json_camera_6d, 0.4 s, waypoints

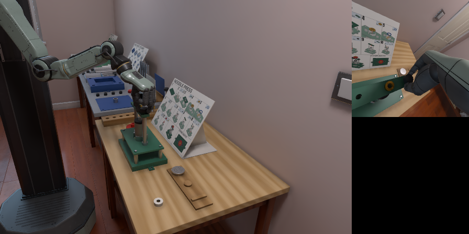R -133 -35 1024, -3 93 36, 93 16 -34, 13, tips 17 34 149, 22 78 150, 8 54 83, -14 51 74. Base. Camera 1397, 3 -91 -40
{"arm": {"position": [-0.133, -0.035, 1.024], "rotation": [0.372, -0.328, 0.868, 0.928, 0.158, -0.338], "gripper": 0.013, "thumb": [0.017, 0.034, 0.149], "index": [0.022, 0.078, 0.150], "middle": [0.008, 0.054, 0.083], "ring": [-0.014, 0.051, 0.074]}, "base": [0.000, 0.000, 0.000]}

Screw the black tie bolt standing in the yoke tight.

{"arm": {"position": [-0.132, -0.036, 1.025], "rotation": [0.373, -0.328, 0.868, 0.927, 0.157, -0.339], "gripper": 0.020, "thumb": [0.013, 0.030, 0.149], "index": [0.026, 0.082, 0.150], "middle": [0.008, 0.054, 0.083], "ring": [-0.014, 0.051, 0.074]}, "base": [0.000, 0.000, 0.000]}
